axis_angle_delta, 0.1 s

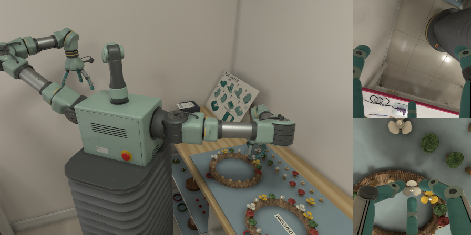R 391 -501 885, 0 0 -100, -79 -61 0, 28, tips 0 -22 146, 19 11 146, -19 11 146. L 264 398 1198, 0 0 -100, 0 -100 0, 142, tips 0 82 147, 71 -41 147, -71 -41 147. Base. Camera -695 -488 1657, 83 30 -48, 34 -94 -1

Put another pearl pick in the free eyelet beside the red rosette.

right position: 0.0 0.1 1.2; gripper: 2.9; thumb: 0.0 0.0 0.0; index: 0.0 0.0 0.0; middle: 0.0 0.0 0.0
left position: 0.0 0.0 0.0; rotation: -0.37 -0.92 -0.12 0.1
base: 0.0 0.0 0.0
